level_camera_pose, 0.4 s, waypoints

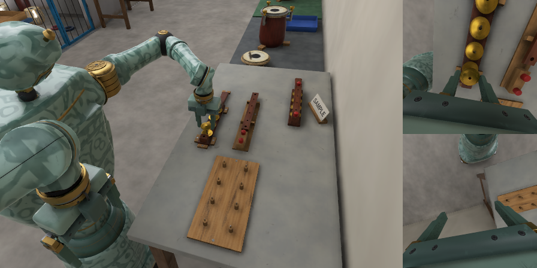R -224 440 235, 0 100 0, 38 0 93, 110. L -27 647 757, 0 100 1, 95 0 -32, 43. Base. Camera 713, -5 68 74, 100 7 0
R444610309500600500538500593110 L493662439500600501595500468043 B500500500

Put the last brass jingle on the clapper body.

L493663440500600501595500468033
